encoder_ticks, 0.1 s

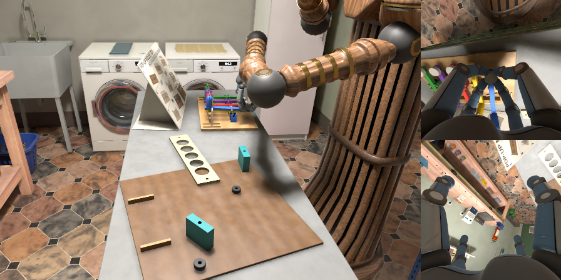R joints -51 115 59 89 -89 -96 -134, 773 -205 614, 57 3 -82, -1 100 3, 195, tips 0 -110 179, 109 0 179, 0 109 179, -109 0 179. L joints 9 76 -90 123 76 -91 51, 395 -160 87, -1 -12 -99, -47 88 -11, 24, tips 0 21 177, 22 1 178, 1 -22 177, -21 -1 177. Torso joints 312. Base. Camera 897 1077 611, -23 -85 -46, -97 25 3
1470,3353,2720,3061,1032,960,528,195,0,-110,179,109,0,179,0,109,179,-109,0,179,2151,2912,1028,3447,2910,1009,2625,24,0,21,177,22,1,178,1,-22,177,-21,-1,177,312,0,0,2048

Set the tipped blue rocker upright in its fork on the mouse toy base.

1471,3354,2720,3060,1031,960,528,195,0,-110,179,109,0,179,0,109,179,-109,0,179,2076,2941,1024,3397,2953,940,2671,9,0,12,172,4,2,168,0,-5,168,-5,0,169,312,0,0,2048
